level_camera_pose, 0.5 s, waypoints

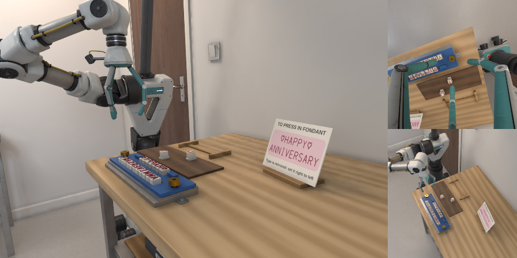R -229 100 849, 0 100 0, 27 0 96, 90, tips 0 -52 200, 45 25 199, -45 26 200. Camera 268, -1 19 98, 100 4 0
R443525462500600500527500596090t500500500i500500500m500500500

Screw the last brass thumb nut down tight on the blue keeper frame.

done
